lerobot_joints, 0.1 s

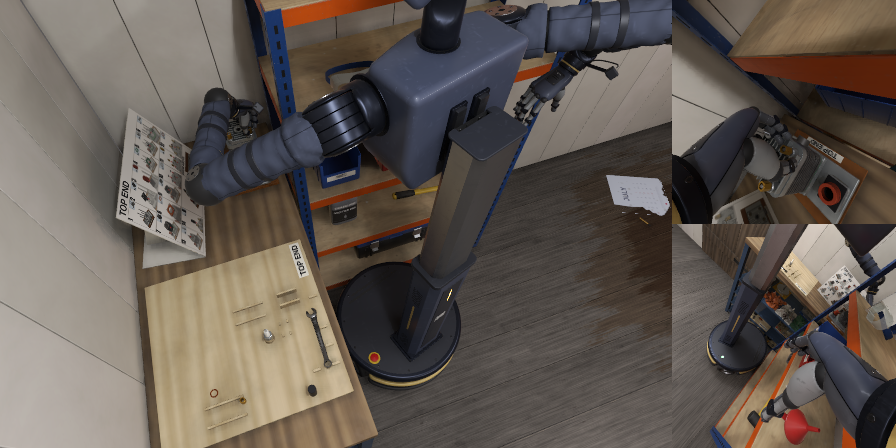R joints 72 143 -118 115 124 -70 -132, 18 -466 242, 0 0 -100, 13 99 0, 96, tips 15 -12 123, 21 106 124, 4 106 125, -13 107 122, -28 104 102. L joints 42 49 -55 91 71 -51 -17, 559 225 186, -1 0 -100, -69 72 1, 29, tips 15 -25 125, 24 -69 126, 6 -69 125, -10 -40 66, -22 -39 59. Torso joints 931. Base. Camera -430 560 1135, 47 -30 -83, -59 -81 -4
{"right_j1.pos": 72.0, "right_j2.pos": 142.9, "right_j3.pos": -117.7, "right_j4.pos": 115.4, "right_j5.pos": 123.6, "right_j6.pos": -69.8, "right_j7.pos": -131.8, "right_grip.pos": 100, "right_thumb_x.pos": 15.0, "right_thumb_y.pos": -12.0, "right_thumb_z.pos": 123.1, "right_index_x.pos": 21.1, "right_index_y.pos": 105.7, "right_index_z.pos": 124.2, "right_middle_x.pos": 4.0, "right_middle_y.pos": 106.2, "right_middle_z.pos": 125.3, "right_ring_x.pos": -12.5, "right_ring_y.pos": 106.7, "right_ring_z.pos": 121.6, "right_little_x.pos": -28.1, "right_little_y.pos": 104.4, "right_little_z.pos": 102.2, "left_j1.pos": 42.3, "left_j2.pos": 49.3, "left_j3.pos": -55.0, "left_j4.pos": 91.1, "left_j5.pos": 71.1, "left_j6.pos": -50.9, "left_j7.pos": -16.7, "left_grip.pos": 30, "left_thumb_x.pos": 15.0, "left_thumb_y.pos": -24.6, "left_thumb_z.pos": 124.6, "left_index_x.pos": 23.5, "left_index_y.pos": -68.8, "left_index_z.pos": 125.8, "left_middle_x.pos": 6.4, "left_middle_y.pos": -68.5, "left_middle_z.pos": 125.1, "left_ring_x.pos": -9.8, "left_ring_y.pos": -39.8, "left_ring_z.pos": 66.2, "left_little_x.pos": -21.5, "left_little_y.pos": -39.4, "left_little_z.pos": 58.9, "t1.pos": 930.9, "forward.pos": 0.0, "left.pos": 0.0, "turn_left.pos": 0.0}

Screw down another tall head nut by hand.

{"right_j1.pos": 72.0, "right_j2.pos": 142.9, "right_j3.pos": -117.7, "right_j4.pos": 115.4, "right_j5.pos": 123.6, "right_j6.pos": -69.9, "right_j7.pos": -131.8, "right_grip.pos": 100, "right_thumb_x.pos": 14.9, "right_thumb_y.pos": -11.9, "right_thumb_z.pos": 123.1, "right_index_x.pos": 21.1, "right_index_y.pos": 105.6, "right_index_z.pos": 124.3, "right_middle_x.pos": 3.9, "right_middle_y.pos": 106.2, "right_middle_z.pos": 125.3, "right_ring_x.pos": -12.6, "right_ring_y.pos": 106.7, "right_ring_z.pos": 121.6, "right_little_x.pos": -28.1, "right_little_y.pos": 104.4, "right_little_z.pos": 102.2, "left_j1.pos": 31.6, "left_j2.pos": 44.9, "left_j3.pos": -42.8, "left_j4.pos": 98.9, "left_j5.pos": 44.5, "left_j6.pos": -58.0, "left_j7.pos": 14.6, "left_grip.pos": 31, "left_thumb_x.pos": 15.0, "left_thumb_y.pos": -23.9, "left_thumb_z.pos": 124.6, "left_index_x.pos": 23.4, "left_index_y.pos": -69.5, "left_index_z.pos": 125.8, "left_middle_x.pos": 6.4, "left_middle_y.pos": -68.6, "left_middle_z.pos": 125.0, "left_ring_x.pos": -9.9, "left_ring_y.pos": -39.9, "left_ring_z.pos": 65.9, "left_little_x.pos": -21.3, "left_little_y.pos": -39.4, "left_little_z.pos": 59.0, "t1.pos": 930.6, "forward.pos": 0.0, "left.pos": 0.1, "turn_left.pos": 0.0}
